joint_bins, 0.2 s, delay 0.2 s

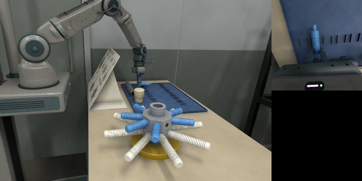R joints -14 54 18 86 -23 42 44, 594 254 38, 3 -1 -100, -3 -100 1, 22. Torso joints 608. Base. Camera 271 -851 391, 25 91 -33, 97 -25 4

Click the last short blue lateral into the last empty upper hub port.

152 116 139 145 120 127 100 1 127 128 128 128
